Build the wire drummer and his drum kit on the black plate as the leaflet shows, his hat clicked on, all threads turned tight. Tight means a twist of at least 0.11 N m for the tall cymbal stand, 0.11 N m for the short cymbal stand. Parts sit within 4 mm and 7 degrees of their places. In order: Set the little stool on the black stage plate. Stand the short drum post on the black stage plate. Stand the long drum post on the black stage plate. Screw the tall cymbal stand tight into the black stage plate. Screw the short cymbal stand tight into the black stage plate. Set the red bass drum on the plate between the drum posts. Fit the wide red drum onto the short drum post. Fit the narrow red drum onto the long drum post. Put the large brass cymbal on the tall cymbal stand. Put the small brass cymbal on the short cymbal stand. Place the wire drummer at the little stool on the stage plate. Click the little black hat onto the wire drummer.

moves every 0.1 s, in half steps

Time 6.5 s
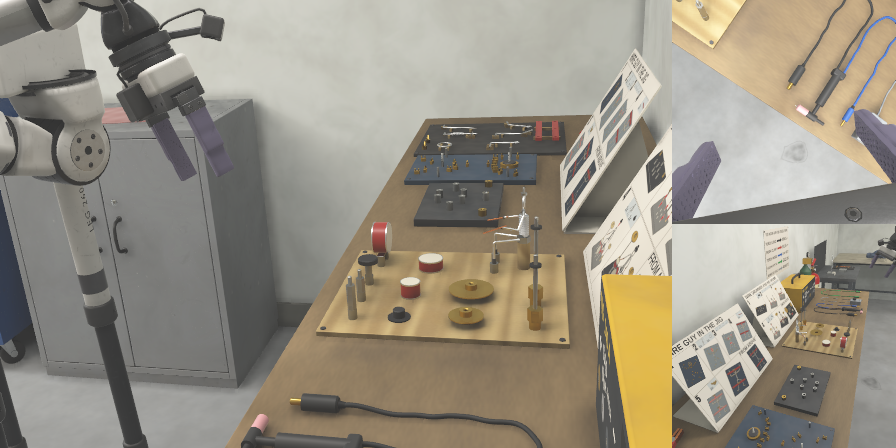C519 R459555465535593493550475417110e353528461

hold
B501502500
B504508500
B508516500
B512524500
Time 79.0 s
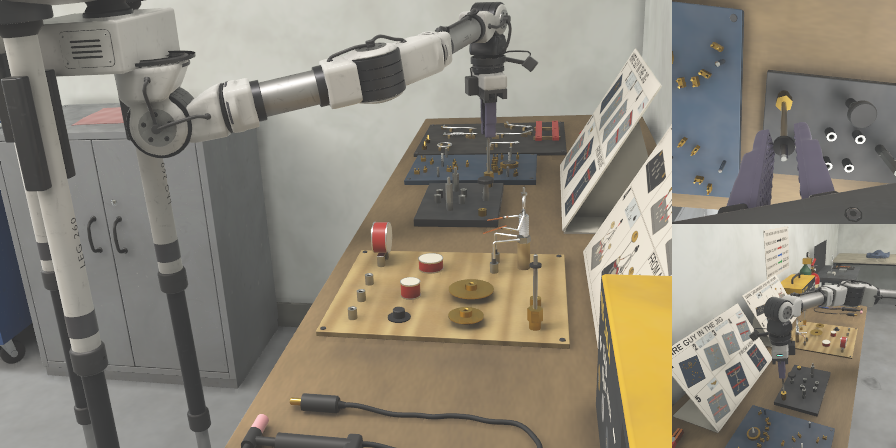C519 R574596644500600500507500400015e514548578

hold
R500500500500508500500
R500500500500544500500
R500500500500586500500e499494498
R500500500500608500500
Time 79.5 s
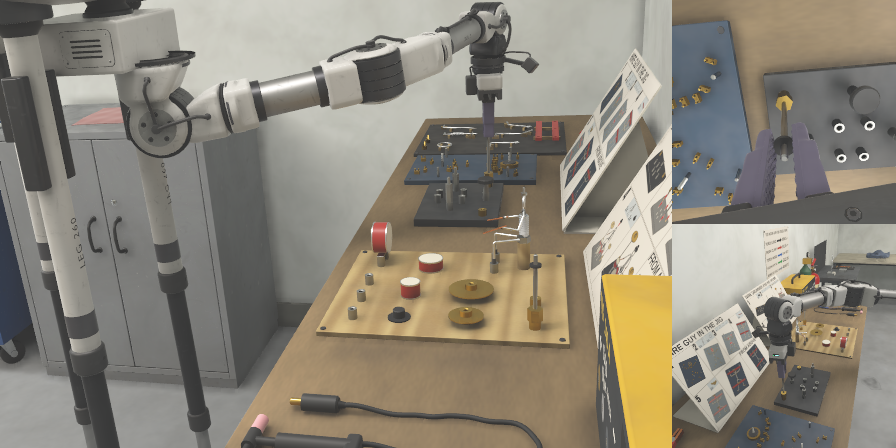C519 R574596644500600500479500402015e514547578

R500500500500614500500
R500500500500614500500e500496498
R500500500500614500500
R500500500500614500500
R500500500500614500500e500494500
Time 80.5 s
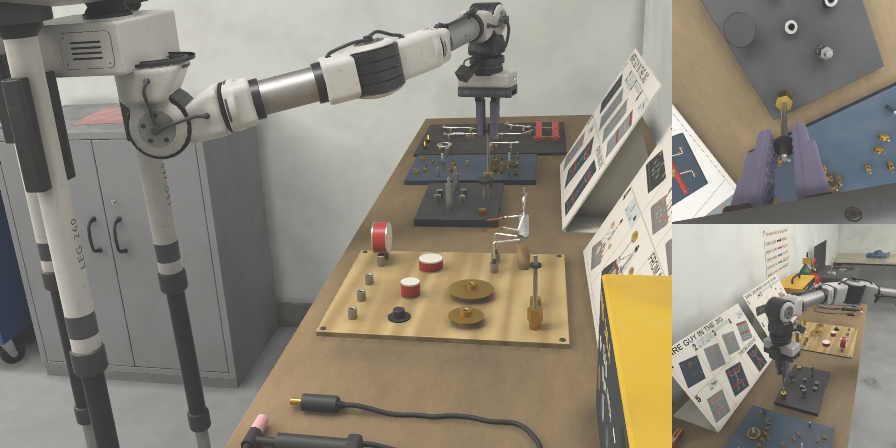C519 R574596644501600500419501558015e514545577

R502500500500614500500
R502500500500614500500e500496502
R502500500500616500500
R502500500500616500500e499490504
R502500500500614500500
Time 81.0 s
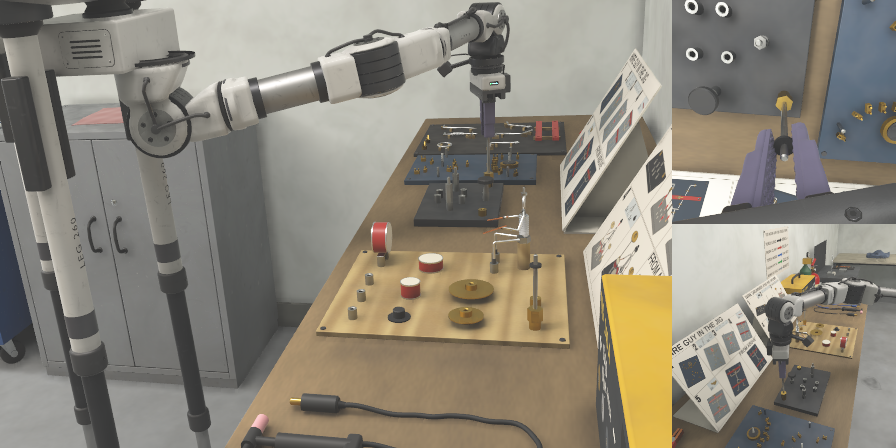C519 R574596644501600500505500600015e514545577

R502500500500614500500
R502500500500612500500e498494501
R502500500500596500500
R502500499500578500500
R502500499500568500500
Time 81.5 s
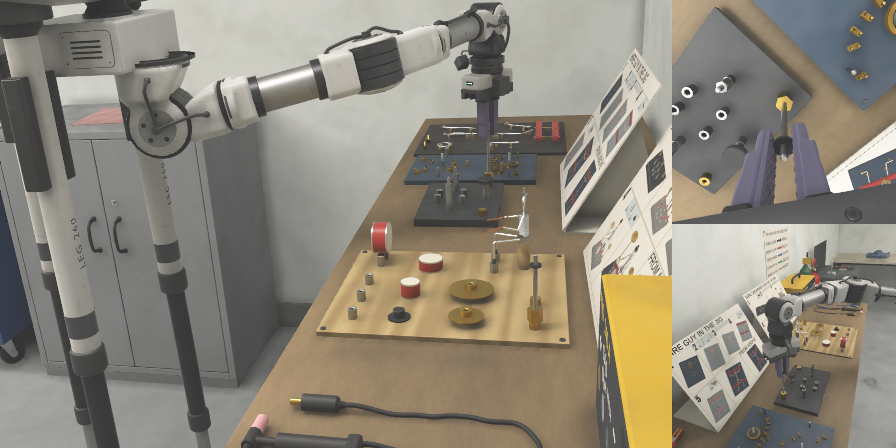C519 R574596645501600500579500561015e513544578

R502500499500568500500
R502500499500568500500e498492500
R502500500500564500500
R500500500500550500500
R500500500500534500500
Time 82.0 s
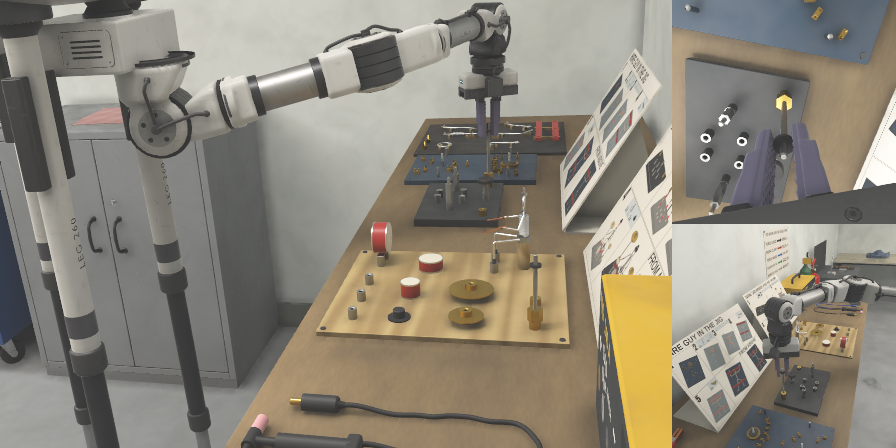C519 R574596644500600500599500512015e513543578

R502500500500526500500
R502500500500522500500
R501500502500522500500
R502500500500524498500
R502500500500540498500
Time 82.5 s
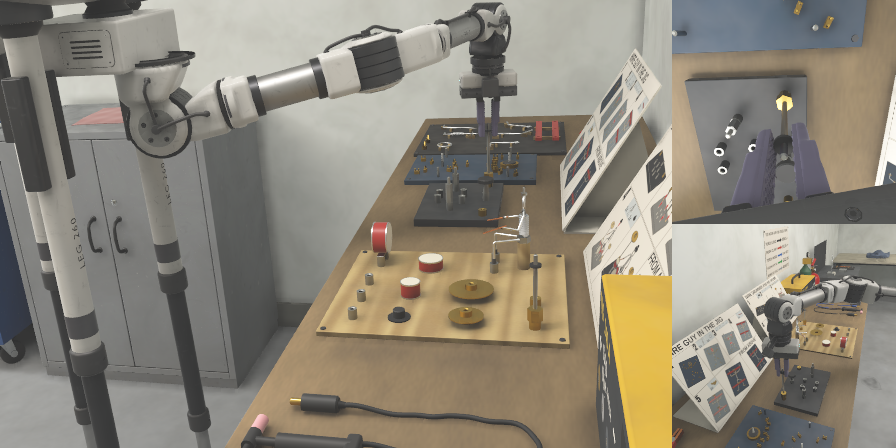C519 R574596644500600500600500491015e513543578

R502500500500550500500e496490499
R500500500500540500500
hold
hold
hold
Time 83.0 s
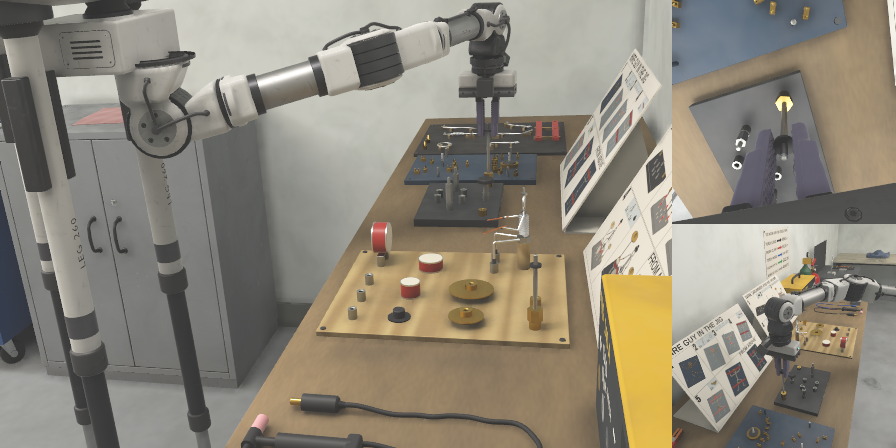C519 R574596644501600500594499467015e513542577

R502500500500516500500
R502500500500530500500
R500500500500526500500
R500500500500512500500
hold
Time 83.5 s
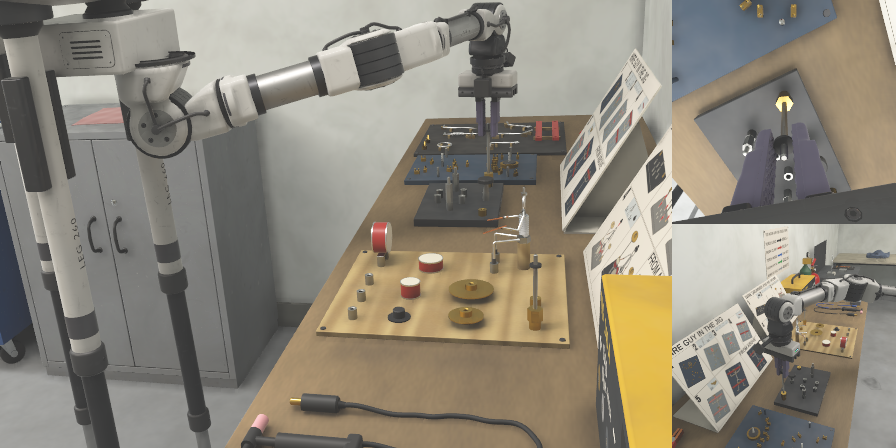C519 R574596644501600500589499454015e513542577

hold
R500500500500500500510
R500500500500500500509
hold
hold
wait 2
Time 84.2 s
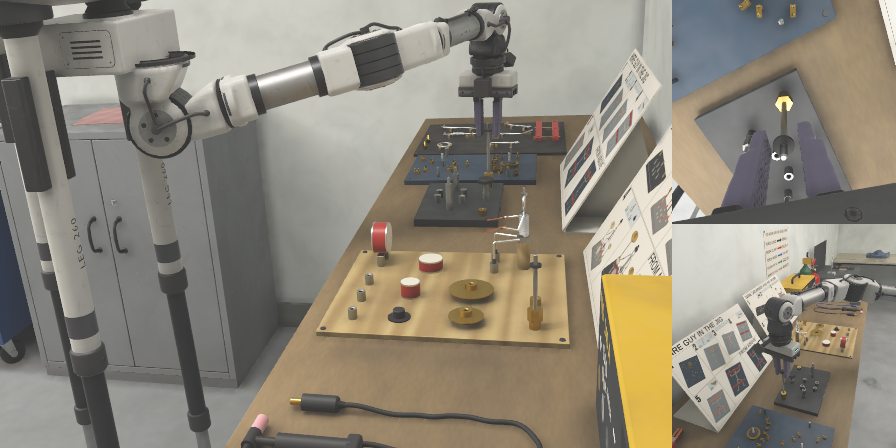C519 R574596644501600500588499453024e513542578

R500500500500476500500
R500500500500434500500
R500500500500400500500e501504502
R500500500500386500500
R500500500500408500500
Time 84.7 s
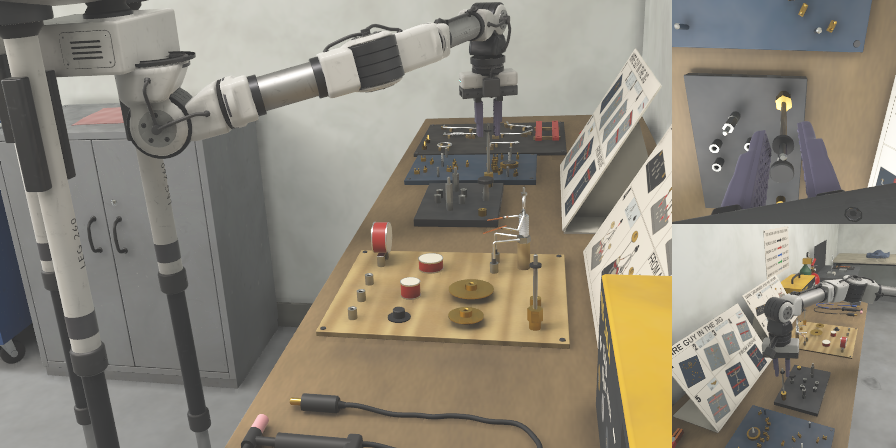C519 R574596644501600500600499510024e513543578

R500502500500450500500
hold
hold
R500498500500502500476
hold
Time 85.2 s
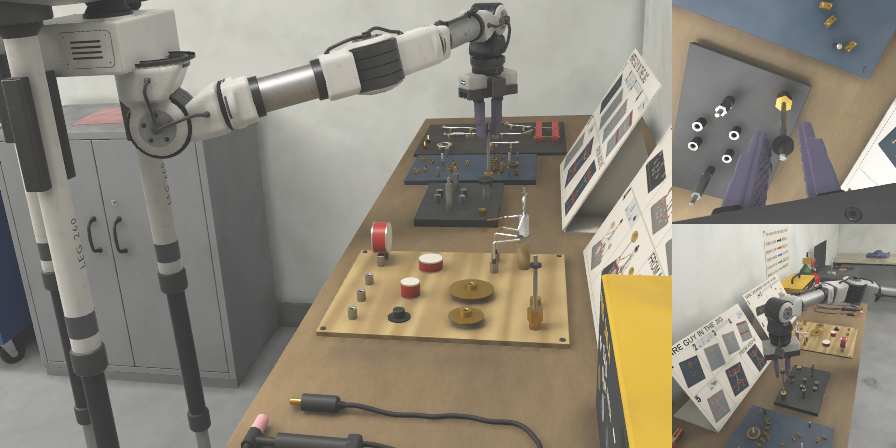C519 R574596644501600500595499531024e513544578

hold
hold
hold
hold
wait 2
R500500500500512500500
